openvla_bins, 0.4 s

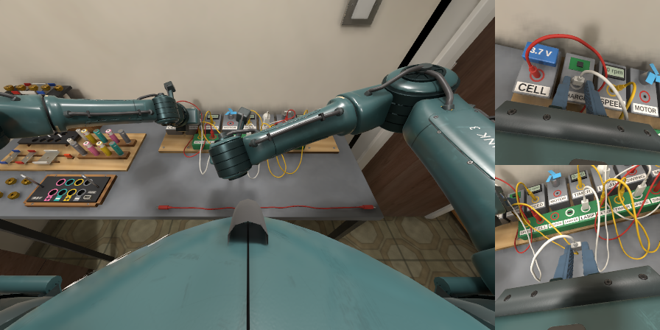R -28 -38 503, 0 -12 99, 100 1 0, 16. L -208 -165 656, 1 -12 99, 100 0 -1, 26. Base. Head 0 52. Camera 475, 0 -62 -79

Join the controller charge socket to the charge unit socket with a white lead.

128 128 128 128 128 128 0 129 127 125 128 128 128 60 128 128 128 128 128
